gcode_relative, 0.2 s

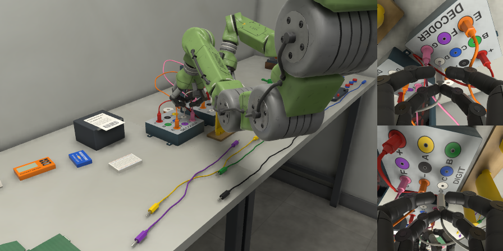R 622 -285 106, -3 48 -87, -98 -19 -8, 12, tips 18 -14 131, 18 14 130, -18 8 144, -18 -7 144. L 634 -137 105, 38 -21 -90, 61 79 7, 12, tips 18 14 131, 18 -14 130, -18 -7 144, -18 7 144. Base. Camera -97 711 560, 58 -69 -43, -76 -65 0

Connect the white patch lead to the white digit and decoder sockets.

T1 G91 G1 X0.0 Y0.5 Z-0.6
T2 G91 G1 X-0.1 Y0.0 Z-0.8 A0.3 B0.2 C-0.1 S12.0
